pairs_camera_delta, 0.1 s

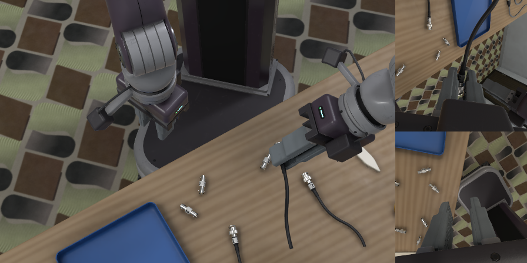R -64 -13 1014, 0 42 91, -78 -57 26, 27. L 124 35 944, -66 45 60, -73 -23 -64, 13. Camera 1079, -5 -46 -89

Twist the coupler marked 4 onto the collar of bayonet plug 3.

R: position x=+22 y=+24 z=+34 rotation rx=-0.2 ry=-4.8 rz=-7.7 | L: position x=+4 y=-2 z=-9 rotation rx=+0.5 ry=+1.0 rz=+4.0 grip=-13
